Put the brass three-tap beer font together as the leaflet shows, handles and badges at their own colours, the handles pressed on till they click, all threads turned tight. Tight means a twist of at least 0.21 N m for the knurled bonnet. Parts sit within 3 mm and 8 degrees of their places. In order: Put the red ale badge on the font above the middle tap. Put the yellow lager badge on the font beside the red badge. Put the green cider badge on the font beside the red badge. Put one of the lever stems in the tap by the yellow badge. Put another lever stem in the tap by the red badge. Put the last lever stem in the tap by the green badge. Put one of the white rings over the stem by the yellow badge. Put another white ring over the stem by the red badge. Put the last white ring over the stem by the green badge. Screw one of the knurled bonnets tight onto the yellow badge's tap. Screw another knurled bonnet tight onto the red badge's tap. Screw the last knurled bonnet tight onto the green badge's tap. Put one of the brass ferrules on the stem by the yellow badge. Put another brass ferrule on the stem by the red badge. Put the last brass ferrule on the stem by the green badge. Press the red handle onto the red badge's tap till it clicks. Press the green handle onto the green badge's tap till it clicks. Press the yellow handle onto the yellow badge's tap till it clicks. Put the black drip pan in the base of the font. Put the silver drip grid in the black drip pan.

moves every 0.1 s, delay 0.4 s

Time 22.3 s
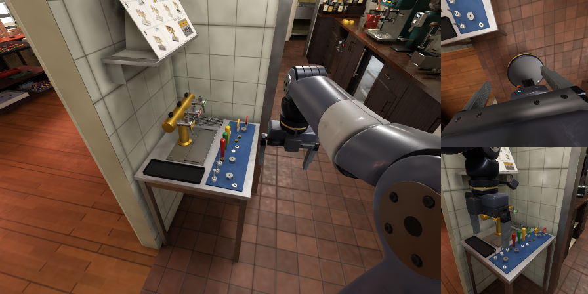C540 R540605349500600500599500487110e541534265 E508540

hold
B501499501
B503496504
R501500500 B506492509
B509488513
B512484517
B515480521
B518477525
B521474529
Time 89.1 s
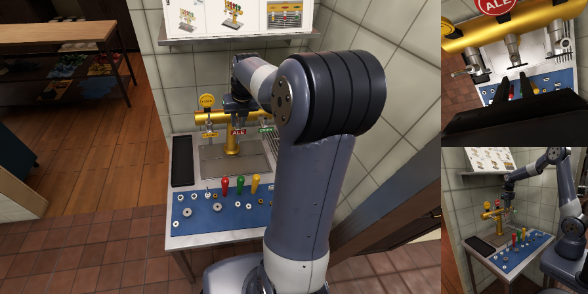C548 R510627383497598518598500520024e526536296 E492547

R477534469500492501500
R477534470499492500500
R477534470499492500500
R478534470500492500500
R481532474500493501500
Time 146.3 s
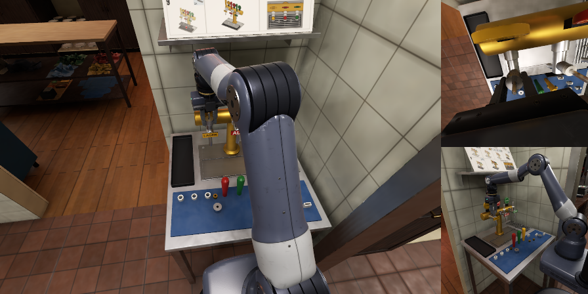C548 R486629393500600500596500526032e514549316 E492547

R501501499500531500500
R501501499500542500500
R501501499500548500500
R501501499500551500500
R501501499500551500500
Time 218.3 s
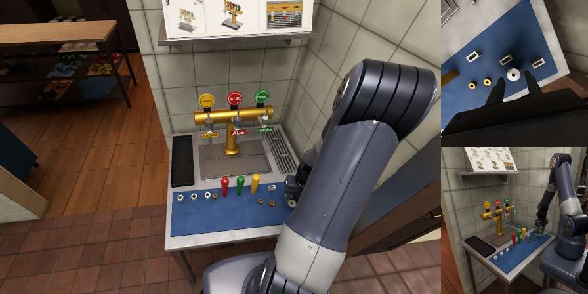C548 R567680342500600500599500486043e553545309 E492547

R499505499
R499510499
R498517499
R499521499
R499518499
R500511499
R500505499
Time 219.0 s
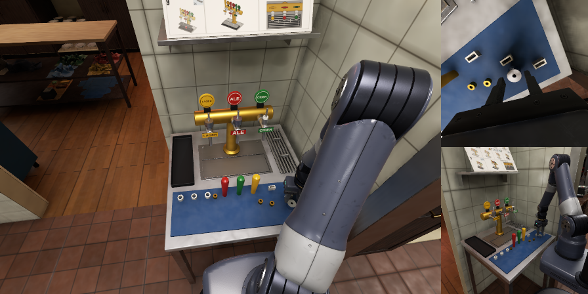C548 R567683342500600500599500486043e554547311 E492547

hold
hold
R500499500500500500481
hold
hold
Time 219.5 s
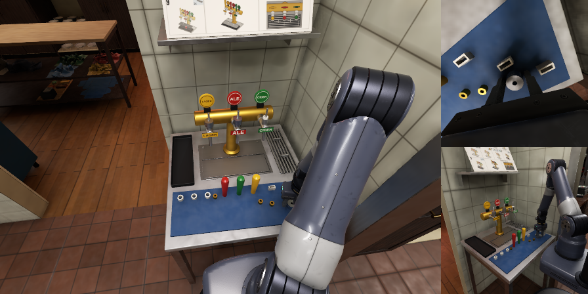C548 R567691341500600500599500486043e557552317 E492547

hold
hold
hold
R500494498500500500490
R499486496500499500500
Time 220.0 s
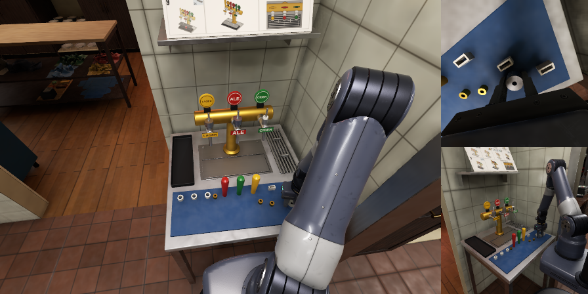C548 R567690341500600500599500486032e557552317 E492547

R497473491
R495463489501498500500
R493458495
R491459506501498500500
R489460520501497500500
R487460531
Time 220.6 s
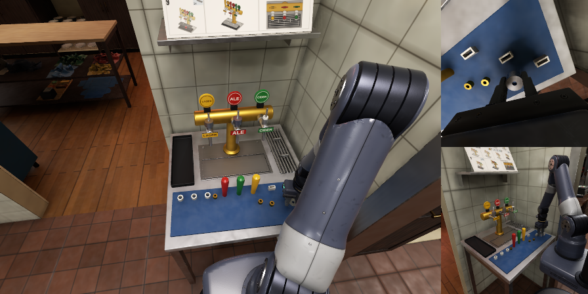C548 R566682339500600500599500487032e554547312 E492547

R487462535501498500500
R487463535501498500500
R487462535501498500500
R487462535501498500500
R487461535501497500500
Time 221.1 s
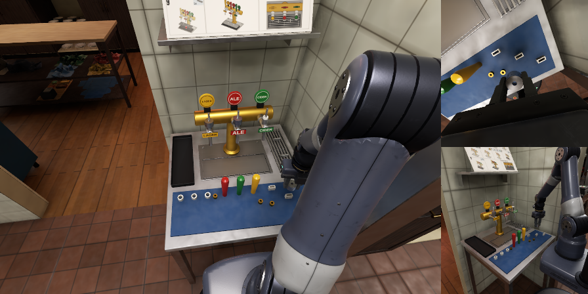C548 R560660348500600502600500491032e544537296 E492547

R488463534501497500500
R488463534502498500500
R487461535502498501500
R487462534501498501500
R488462535501498500500
